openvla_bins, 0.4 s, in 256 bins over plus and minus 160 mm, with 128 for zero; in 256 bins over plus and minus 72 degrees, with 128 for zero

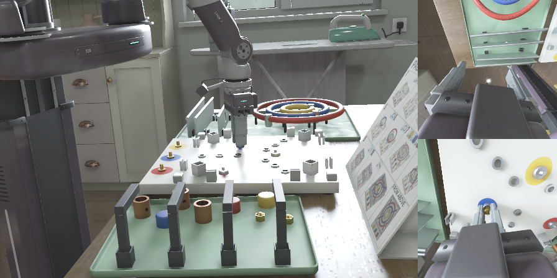R 78 1 1170, 6 96 28, 23 26 -94, 16. L 39 -298 1481, 7 96 28, -41 28 -87, 94. Base. Camera 383, -7 -96 -28

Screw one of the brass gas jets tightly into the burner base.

128 128 128 133 209 151 37 128 128 128 128 128 128 255 128 128 128
